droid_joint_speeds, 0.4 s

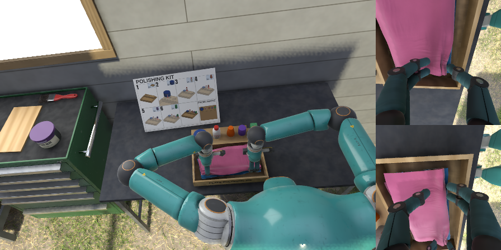R joints 95 27 -83 103 84 -81 -84, 360 44 69, 0 0 -100, -100 0 0, 32, tips 0 -25 146, 12 24 146, -12 24 147. L joints 67 76 -65 127 -100 81 -113, 359 246 69, 0 -1 -100, -100 1 0, 32, tips 0 25 146, 12 -24 146, -12 -24 146. Torso joints 470. Base. Camera -172 226 1141, 59 8 -81, -3 -99 -12

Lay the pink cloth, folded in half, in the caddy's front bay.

[0.14, 0.10, 0.15, 0.07, 0.19, -0.14, -0.01, 0.75, 0.000, 0.000, 0.000, 0.000, 0.000, 0.000, 0.000, 0.000, 0.000, 0.16, 0.13, 0.15, 0.06, 0.28, 0.14, -0.04, 0.74, 0.000, 0.000, 0.000, 0.000, 0.000, 0.000, 0.000, 0.000, 0.000, 0.000, 0.000, 0.000, 0.000]
